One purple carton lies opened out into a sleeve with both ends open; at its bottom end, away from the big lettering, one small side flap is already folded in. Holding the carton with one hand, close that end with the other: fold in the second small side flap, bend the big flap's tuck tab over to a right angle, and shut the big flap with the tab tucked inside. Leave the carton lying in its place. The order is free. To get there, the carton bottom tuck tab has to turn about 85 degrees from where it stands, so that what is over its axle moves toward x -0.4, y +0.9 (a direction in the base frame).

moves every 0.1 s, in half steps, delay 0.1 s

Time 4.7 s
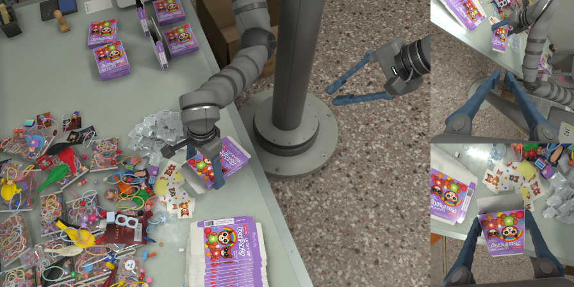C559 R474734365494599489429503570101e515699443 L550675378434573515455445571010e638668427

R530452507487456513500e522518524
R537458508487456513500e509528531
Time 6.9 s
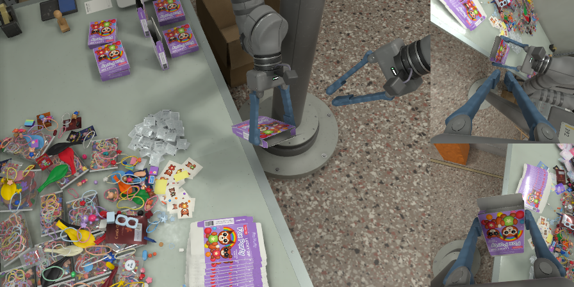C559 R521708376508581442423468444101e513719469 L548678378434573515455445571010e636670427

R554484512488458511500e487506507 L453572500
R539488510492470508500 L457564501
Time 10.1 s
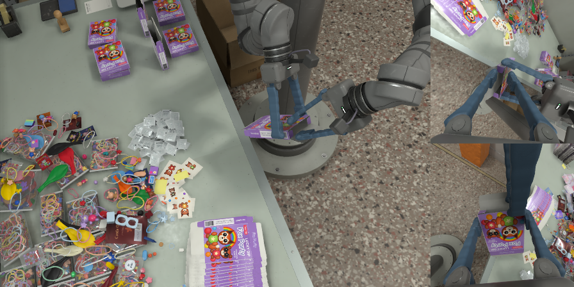C559 R530706378516578439440459431101e512720470 L532696371437576515455448572024e618674426

L552512496489494488500
L541526493490494490500
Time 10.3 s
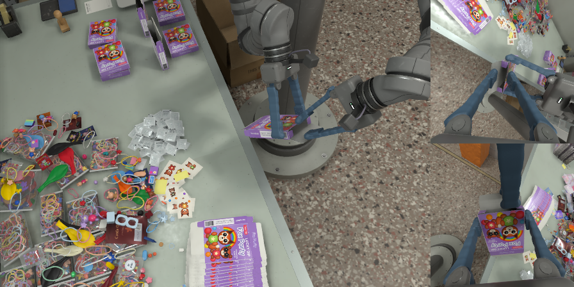C559 R530706378517578439440459431101e512720470 L537695371439578512452452573024e622674426

L521532495
L506532499497498497500
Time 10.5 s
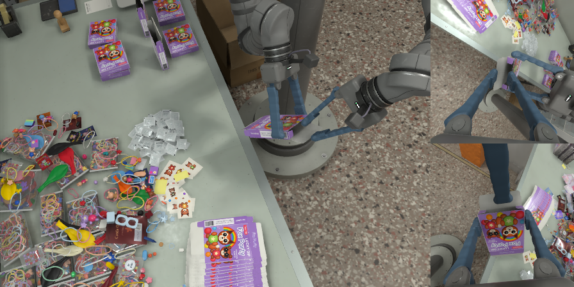C559 R530706378516578439440459431101e512720470 L541699371441581508449456573024e626676428

L496522501
L494514501500500498500
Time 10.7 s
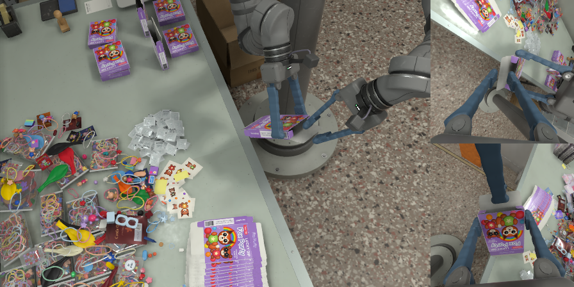C559 R530706378516578439440459431101e512720470 L540700371442581507448456574024e626677428

hold
hold
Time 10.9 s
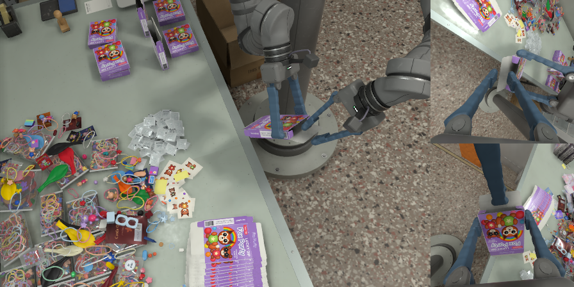C559 R530706378516578439440459431101e512720470 L540702371442581507448457574024e625677428

hold
L500500500500500500476
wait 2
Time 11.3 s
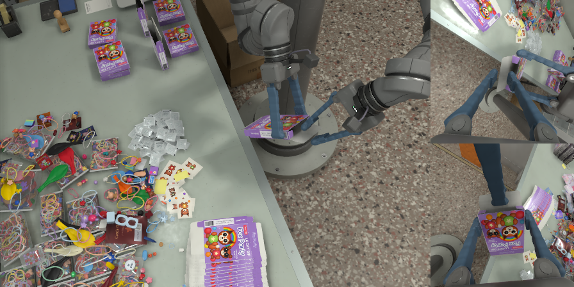C559 R530706378516578439440459431101e512720470 L540702371442581507448457574024e625677428

hold
hold
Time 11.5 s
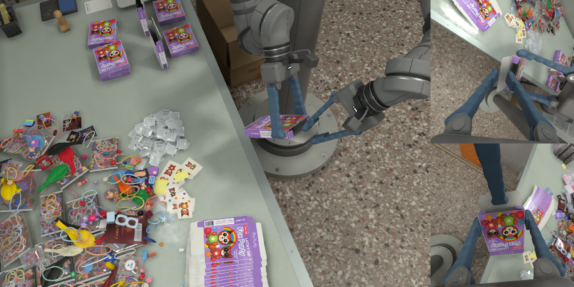C559 R530706378516578439440459431101e512720470 L540702371442581507448457574009e625677428

hold
hold
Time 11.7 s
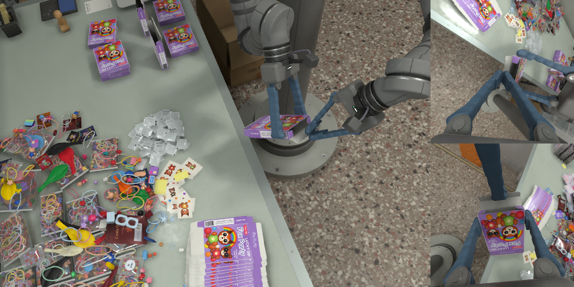C559 R530706378516578439440459431101e512720470 L540702371442581507448457574000e625677428

hold
L498500500495496495500
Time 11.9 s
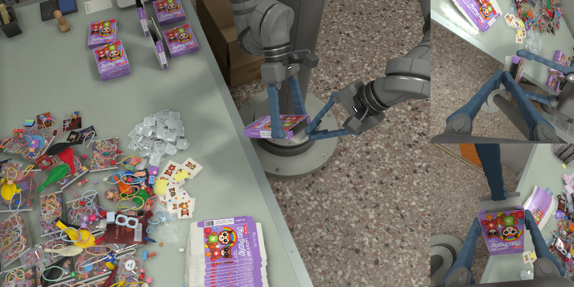C559 R530706378516578439440459431101e512720470 L540702371442581507448457574000e625677428

L498502500486492485500
L498502500476486475500
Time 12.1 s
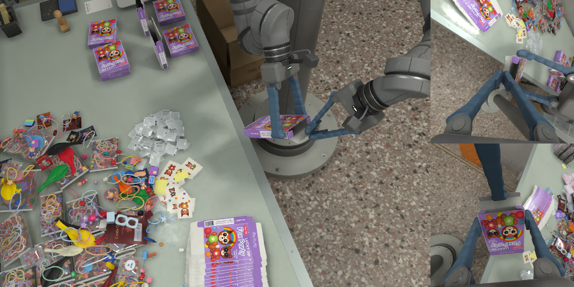C559 R530706378516578439440459431101e512720470 L540702371443582505447458574000e626677428

L498502500473484469500e500496498
L498504498470482468500
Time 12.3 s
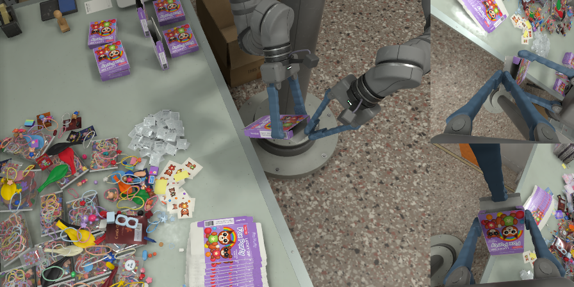C559 R530706378516578439440459431101e512720470 L540702371452588494439472574000e626677428

L498504498470482468500
R500500500500498500500 L498504498470482468500
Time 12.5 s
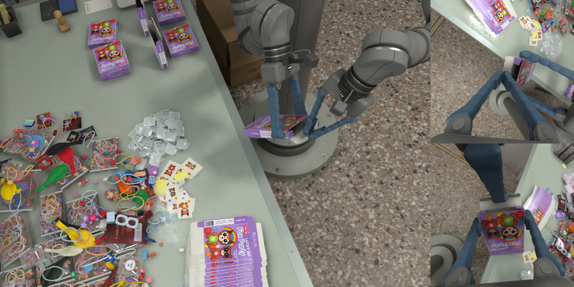C559 R530706378516578439440459431101e512720470 L540702371461591484433484572000e626676428

L498502500470482468500
L498502500476484475510
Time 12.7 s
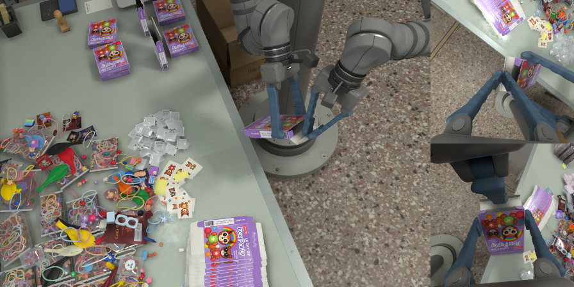C559 R530706378517578440440459431101e512720470 L539703371468592477429494570000e625676427

L500500500484490485504
hold
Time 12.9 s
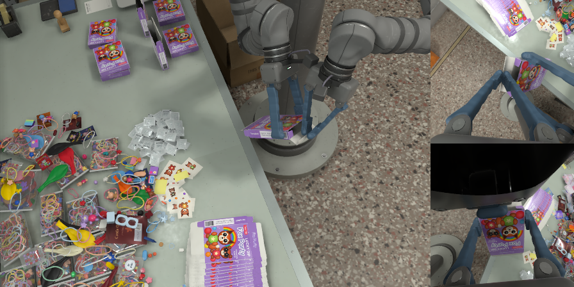C559 R530706378517578440440459431101e512720470 L539703371477592469426504567000e624674427

hold
L502494502505504505500
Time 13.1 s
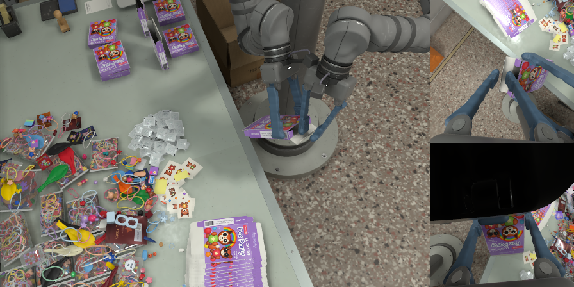C559 R530706378517578440440459431101e512720470 L539703371478592467425506566016e623674426

L507484503516510515500
L516480498524514523500
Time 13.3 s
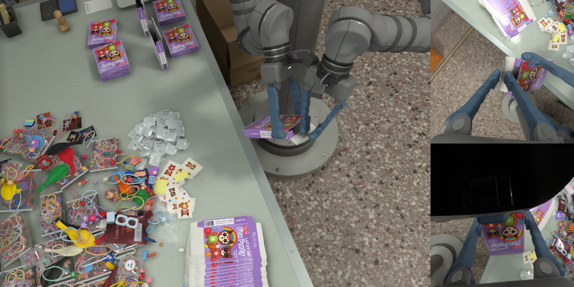C559 R530706378517578440440459431101e512720470 L540702371475592470426502568010e624674426

L526484486529518528500
L525500476530518532500
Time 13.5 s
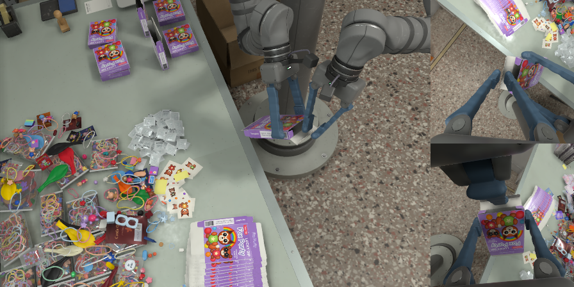C559 R530706378517578440440459431101e512720470 L541700370467592479430491571010e627674427

L520518469530518532500
L506534474530518534500
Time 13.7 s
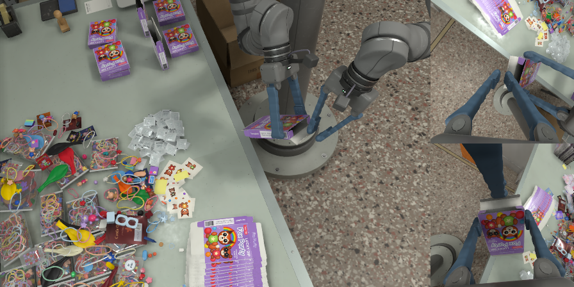C559 R530706378517578440440459431101e512720470 L543700368459590487434481573010e627674427

L492542481530518532500
L482542492528518533500
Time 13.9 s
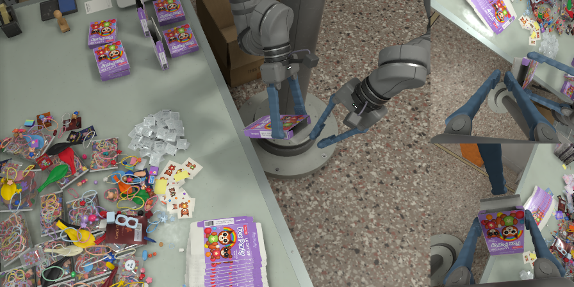C559 R530706378517578440440459431101e512720470 L543704366448586500442465574010e626676428

L474534504528518533500
L478518513523514528500
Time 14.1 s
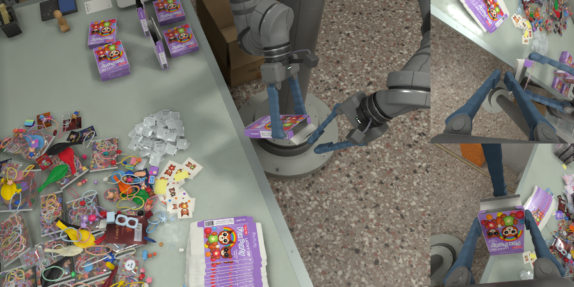C559 R530706378517578440440459431101e512720470 L541708366441580510450454573010e622677428

L485498516514508515500
L494482518506504507500
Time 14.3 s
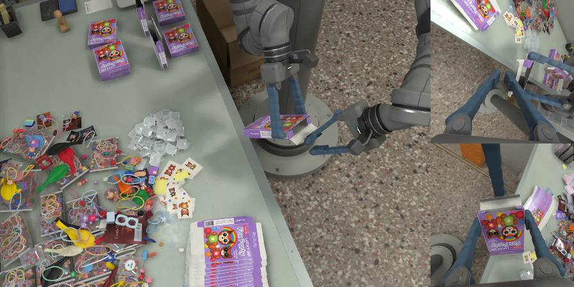C559 R530706378517578440440459431101e512720470 L540708367436575516456447572009e621677428

L498474517
L496476517
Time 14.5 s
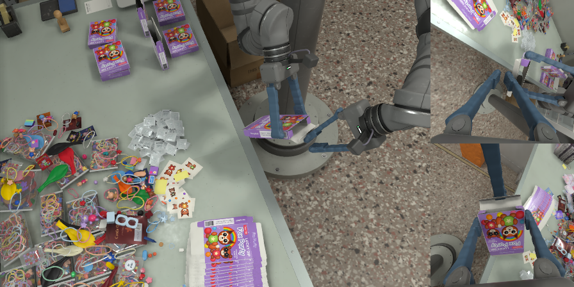C559 R530706378517578440440459431101e512720470 L540706368435574517457446572010e622677428

L494480518
L497480515
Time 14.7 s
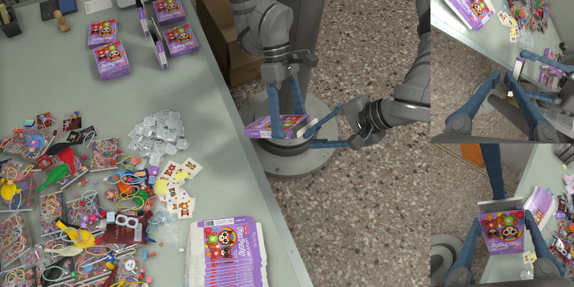C559 R530706378517578440440459431101e512720470 L539704370435574517457446572010e622677428

L504480507
L507478505
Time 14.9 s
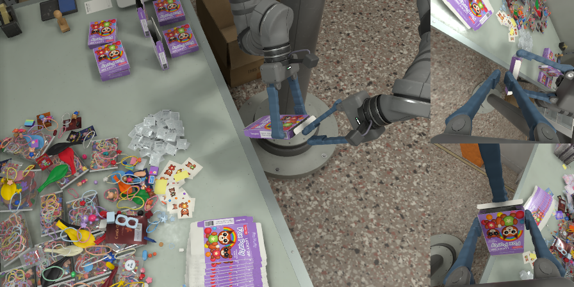C559 R530706378517578440440459431101e512720470 L539703371435574517457446572010e623677428

L504478509
L496480517e502504502
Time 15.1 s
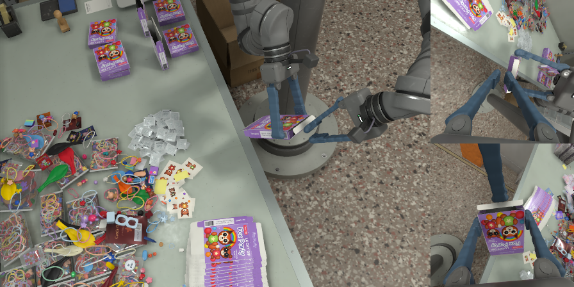C559 R530706378517578440440459431101e512720470 L540701371435574517457446572010e624677428

L486486522
L486492520
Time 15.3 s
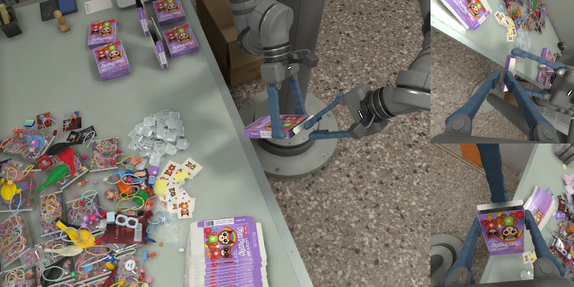C559 R530706378517578440440459431101e512720470 L539699373435574517457446572010e624677428

L489496513
L495498505
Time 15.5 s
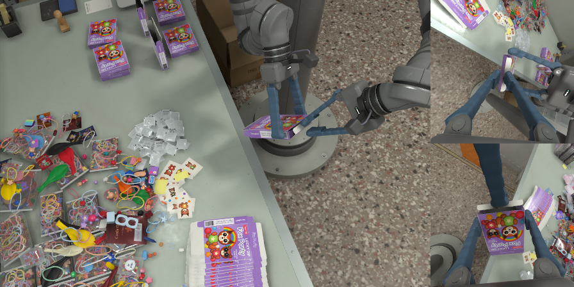C559 R530706378517578440440459431101e512720470 L538699374436574517457446572010e624678428

hold
hold
L498502500
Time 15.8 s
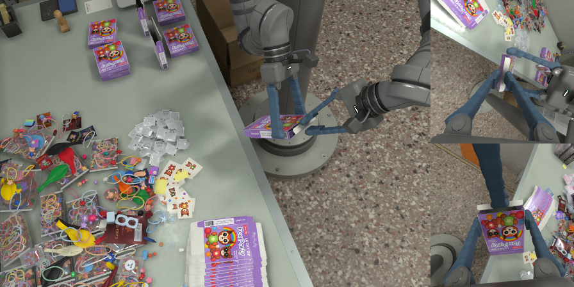C559 R530706378517578440440459431101e512720470 L538699374435574517457446572010e624678428

L495504503500498500500
L493506504
L494506501
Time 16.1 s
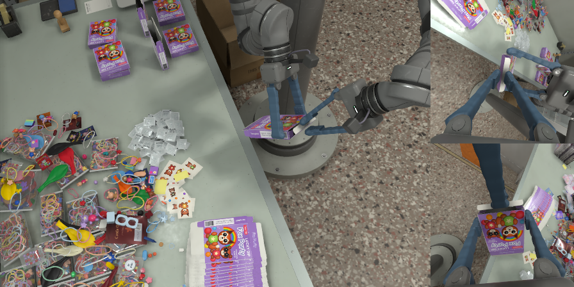C559 R530706378517578440440459431101e512720470 L537699375435574517457446572010e624678428

L496506501
L496506501
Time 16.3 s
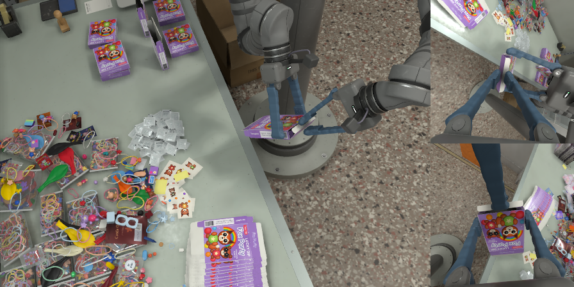C559 R530706378517578440440459431101e512720470 L537699375435574517456446572010e624679429

R500498500 L496506501
L494506501
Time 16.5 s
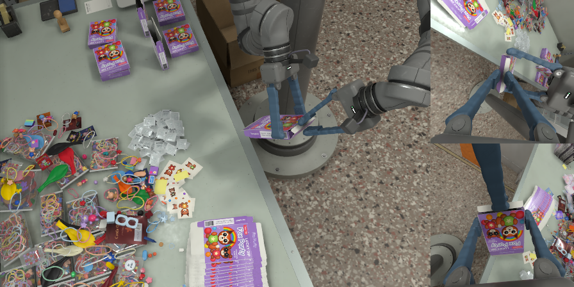C559 R530706378517578440440459431101e512720470 L536700375435574517456446572010e624679429

hold
L495504503
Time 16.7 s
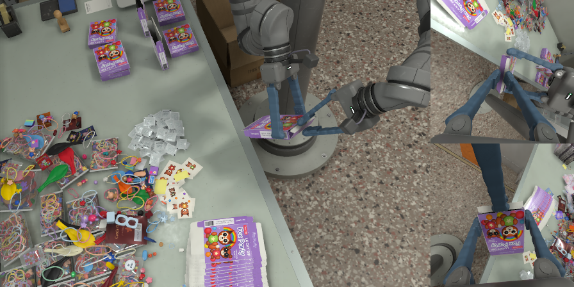C559 R530706378517578440440459431101e512720470 L536700375435574517456446572010e623679429

hold
L497502503
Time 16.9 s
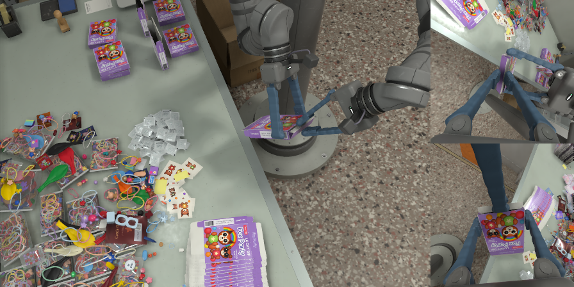C559 R530706378517578440440459431101e512720470 L536700375435574517456446572010e623679429

L497502503
L497500503
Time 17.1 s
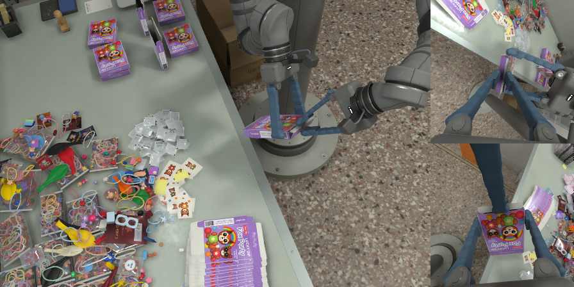C559 R530706378517578440440459431101e512720470 L535701375435574517456446572010e623679429

hold
L498500502
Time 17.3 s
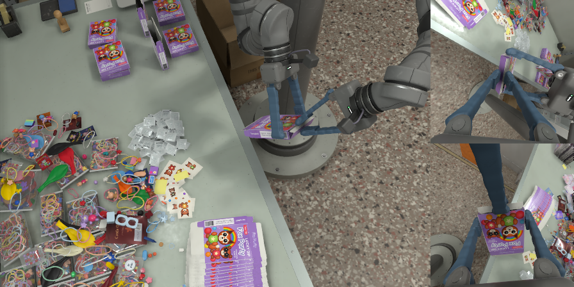C559 R530706378517578440440459431101e512720470 L535701376435574517456446572010e623679429

L498500502
L498500502
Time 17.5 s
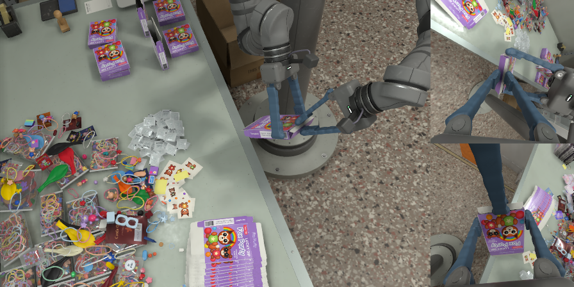C559 R530706378517578440440459431101e512720470 L535701376435574517456446572010e623679429

hold
hold
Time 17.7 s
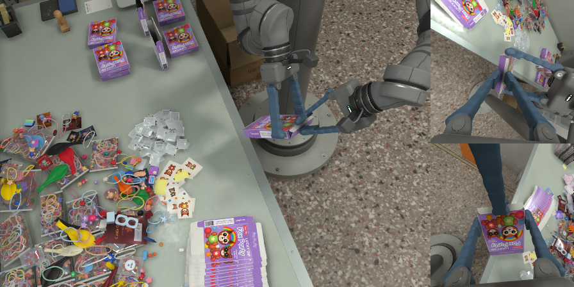C559 R530706378517578440440459431101e512720470 L535700376435574517456446572010e623680429

hold
hold
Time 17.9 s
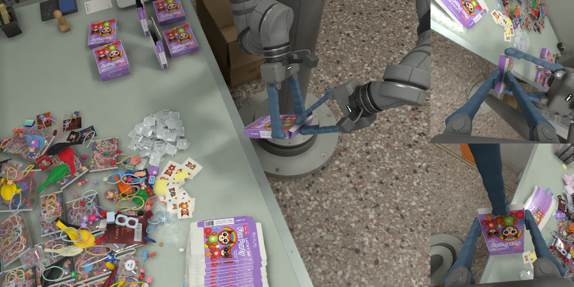C559 R530706378517578440440459431101e512720470 L535700376435574517456446572010e623680429

hold
L498500502
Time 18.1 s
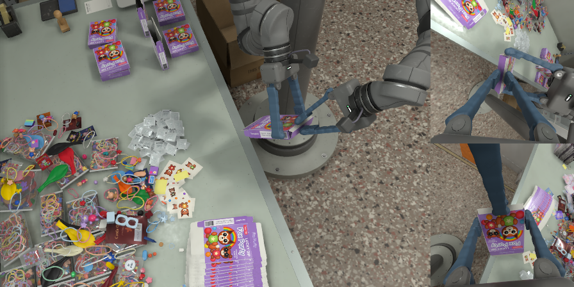C559 R530706378517578440440459431101e512720470 L535700376435574517456446572010e623680429

hold
L497500503
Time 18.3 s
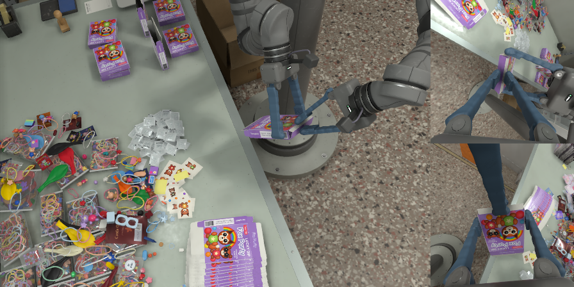C559 R530706378517578440440459431101e512720470 L535700376435574517456446572010e623680429

L497500503
L497498505
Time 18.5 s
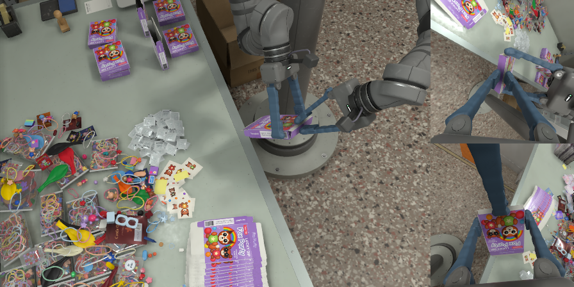C559 R530706378517578440440459431101e512720470 L535700376435574517456446572010e623680429

L497496505
L497496505
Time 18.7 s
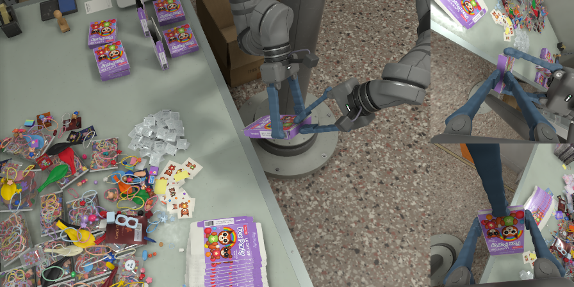C559 R530706378517578440440459431101e512720470 L534700377435574517456446572010e623680429

L495496505
L497496505
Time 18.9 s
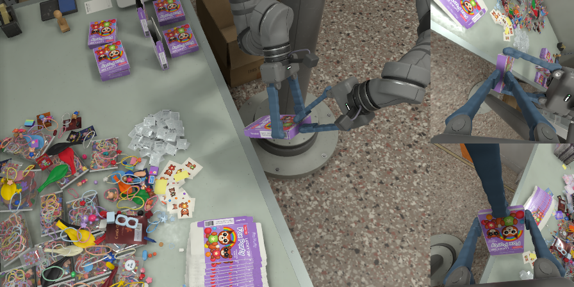C559 R530706378517578440440459431101e512720470 L534700377435574517456446572010e623680429

L499496504
L504492501
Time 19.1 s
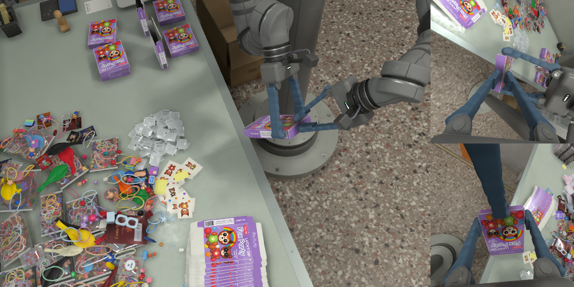C559 R530706378517578440440459431101e512720470 L534700378435574517456446572010e623680429

L511488495
L521478491
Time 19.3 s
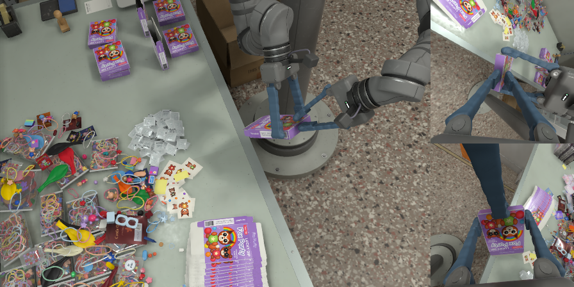C559 R530706378517578440440459431101e512720470 L534699378435574517456446572010e624679429

L528474489
L523478493
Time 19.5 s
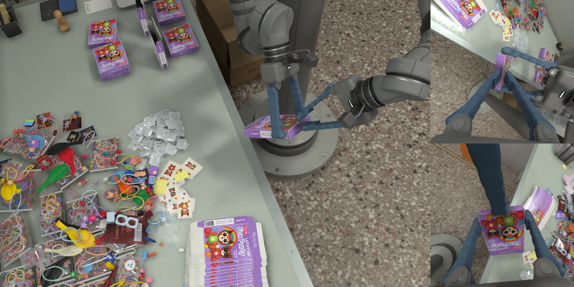C559 R530706378517578440440459431101e512720470 L537697377435574517456446572010e625678428

L513486495
hold
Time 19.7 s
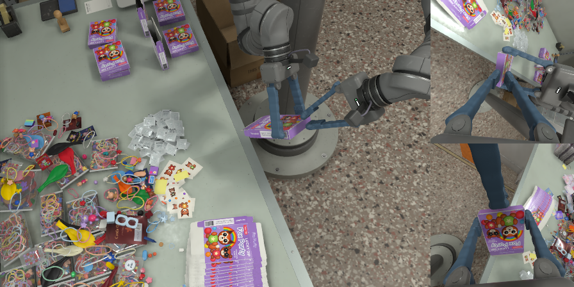C559 R530706378517578440440459431101e512720470 L538695376435574517456446572010e626677428

hold
hold
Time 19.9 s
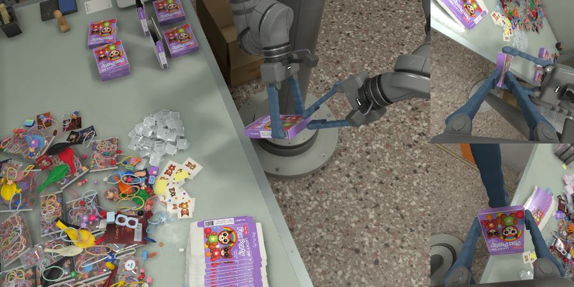C559 R530706378517578440440459431101e512720470 L538695376435574517456446572010e626677428

R483506496505516495500 L515476503
R465512491508530492500 L530450504
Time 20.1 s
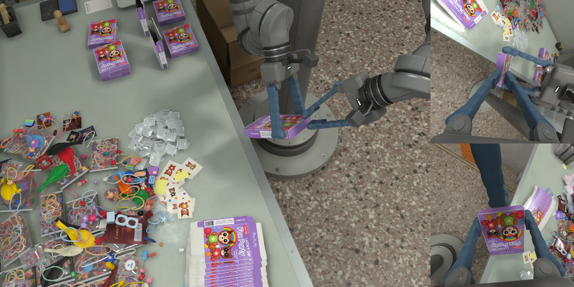C559 R529706378516578440439460432101e512720470 L539694376435574517456446572010e627676428

R450516489512542489500e481498488 L546432502
R446518488514544489500e469496482 L554432502
